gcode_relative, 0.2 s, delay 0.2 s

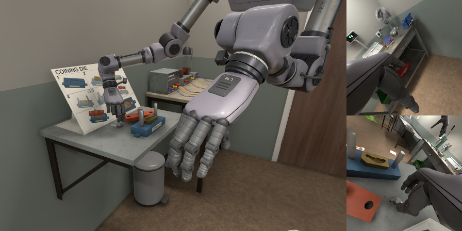R 447 -369 54, -1 1 -100, 11 99 1, 36, tips 15 21 124, 23 73 125, 5 72 126, -11 40 66, -27 38 60. L 550 274 233, 0 0 -100, -100 0 0, 96, tips 15 12 123, 26 -105 124, 5 -106 125, -16 -106 122, -40 -102 103. Base. Camera 773 486 417, -56 -75 -36, -81 58 4

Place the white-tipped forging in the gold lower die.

T1 G91 G1 X-0.4 Y-0.4 Z0.5 A0.0 B0.0 C0.0 S36.4
